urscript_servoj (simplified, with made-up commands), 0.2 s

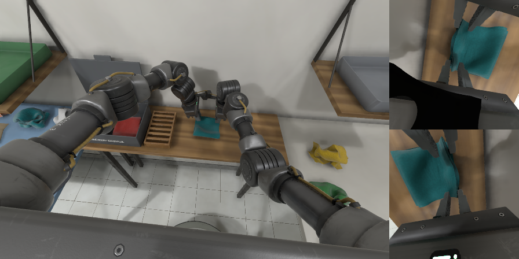R joints 41 -14 -11 56 -3 -91 -71, 655 -52 36, 12 9 -99, 99 0 12, 19. L joints 71 3 -83 41 -63 -6 31, 657 42 40, 12 -30 -95, -99 0 -12, 19. Torso joints 794. Base. Head 6 54. Camera 123 7 680, 58 6 -81, 10 -99 0
right: servoj([0.7201, -0.2391, -0.1917, 0.9788, -0.0456, -1.5894, -1.2340])
right: rq_move(212)
left: servoj([1.2420, 0.0524, -1.4522, 0.7106, -1.1077, -0.1000, 0.5396])
left: rq_move(212)
set_torso([0.794])
set_base([0.000, 0.000, 0.0000])
set_head([0.1004, 0.9512])

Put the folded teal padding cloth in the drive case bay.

right: servoj([0.7192, -0.2372, -0.1901, 1.0142, -0.0491, -1.6143, -1.2336])
right: rq_move(205)
left: servoj([1.2564, 0.0617, -1.4438, 0.7244, -1.1267, -0.0994, 0.5464])
left: rq_move(205)
